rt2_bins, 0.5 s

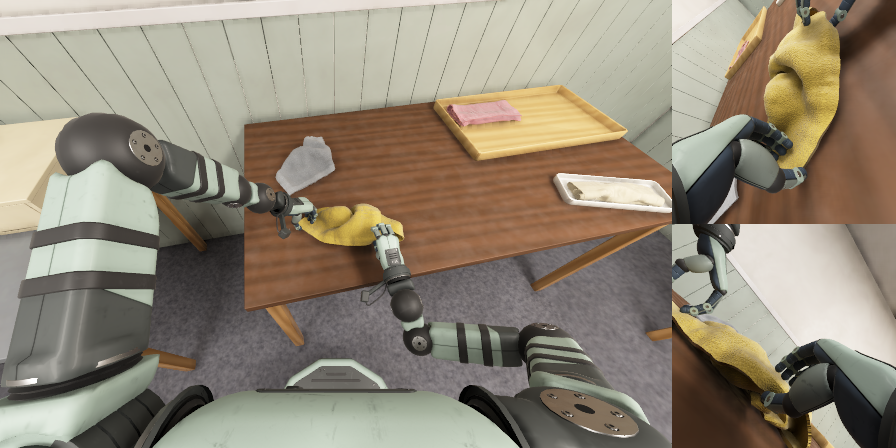R 486 -108 44, 81 16 -57, 56 11 82, 28, tips 13 18 104, 18 59 105, 3 59 105, -11 58 102. L 548 91 17, 0 0 -100, -64 77 0, 28, tips 13 -19 105, 17 -59 105, 3 -60 106, -10 -60 102. Base. Head 0 55. Camera 126 0 623, 57 0 -82, 0 -100 0

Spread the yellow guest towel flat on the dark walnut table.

0 128 128 128 128 128 128 210 128 133 128 128 124 128 128 122 128 128 121 128 128 128 128 128 128 128 165 128 128 128 128 128 128 128 128 128 128 128 128 128 128 128 128 128
